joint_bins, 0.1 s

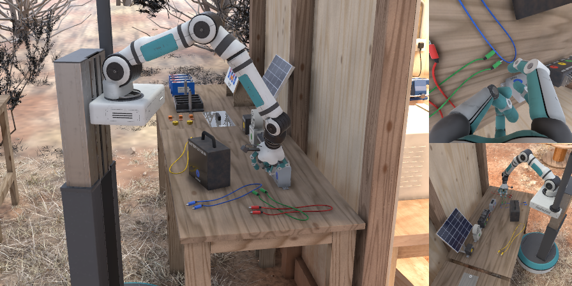R joints 9 58 89 30 52 -80, 587 22 103, -17 42 -89, 68 70 20, 46, tips 0 31 94, 33 -10 146, 21 28 147, -16 22 108, 9 3 112. Torso joints 872. Base. Camera 673 -1905 897, -14 93 -33, 99 14 -1

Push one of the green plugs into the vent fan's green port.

126 142 108 124 145 126 71 128 128 128 128 128 128 128 128 128 128 128 128 128 128 128 128 128 128 128
